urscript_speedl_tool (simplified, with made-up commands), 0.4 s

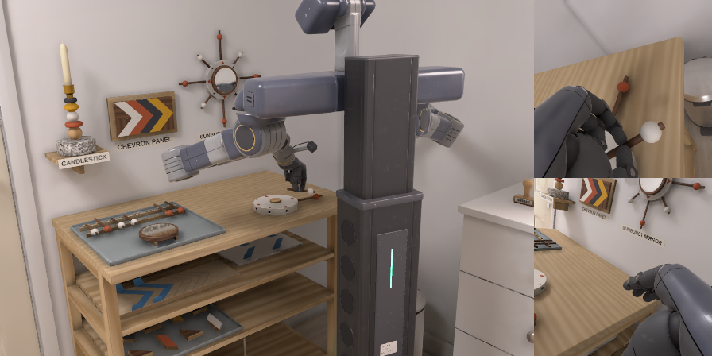R 345 398 1875, -52 80 -28, -84 -42 35, 96, tips 15 -12 123, 21 106 124, 4 106 125, -13 107 122, -28 104 102. L 93 514 1613, 9 100 -3, -37 1 -93, 0, tips 18 -37 106, 19 -54 108, 7 -45 63, -10 -43 56, -22 -42 51. Base. Camera 580, -1 27 96, 100 3 0

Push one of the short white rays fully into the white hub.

right: speedl(in_tool([-0.001, -0.001, 0.000, 0.00, 0.00, 0.00]), a=5)
right: rq_move(0)
right: set_thumb([0.000, 0.000, 0.000])
right: set_index([0.000, 0.000, 0.000])
right: set_middle([0.000, 0.000, 0.000])
right: set_ring([0.000, 0.000, 0.000])
right: set_little([0.000, 0.000, 0.000])
left: speedl(in_tool([0.083, -0.047, 0.139, 0.01, 0.04, -0.12]), a=5)
left: rq_move(255)
left: set_thumb([0.000, 0.000, 0.000])
left: set_index([0.000, 0.000, 0.000])
left: set_middle([0.000, 0.000, 0.000])
left: set_ring([0.000, 0.000, 0.000])
left: set_little([0.000, 0.000, 0.000])
set_base([0.000, 0.000, 0.000])
